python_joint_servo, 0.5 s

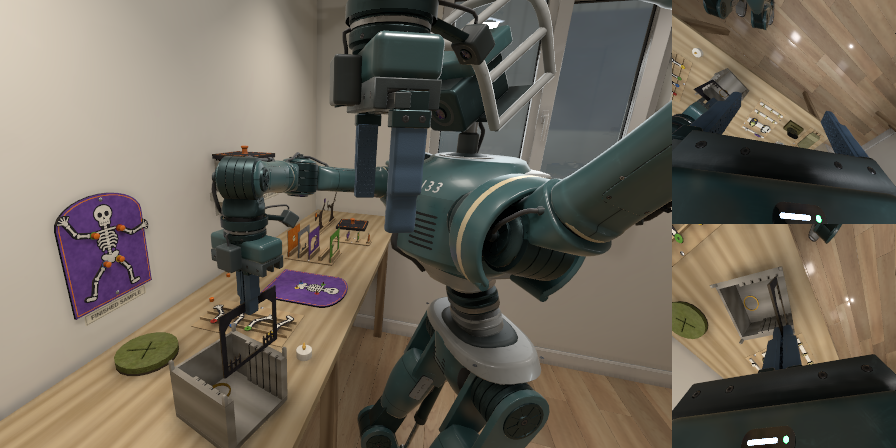R joints 95 -9 -83 67 92 -98 26, 440 124 249, 0 0 -100, -77 64 0, 1. L joints 13 136 16 106 143 -101 23, 292 337 474, 0 0 -100, 0 100 0, 110. Torso joints 431. Base. Camera 370 621 537, -13 -95 -29, -99 13 3
right.servo_j([1.661, -0.161, -1.446, 1.166, 1.607, -1.709, 0.454])
right.gripper.move(0.001)
left.servo_j([0.222, 2.373, 0.279, 1.857, 2.496, -1.756, 0.404])
left.gripper.move(0.110)
torso.move(0.431)
base.move(0.000, 0.000, 0.000)

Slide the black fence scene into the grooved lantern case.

right.servo_j([1.616, -0.148, -1.471, 1.193, 1.576, -1.674, 0.471])
right.gripper.move(0.000)
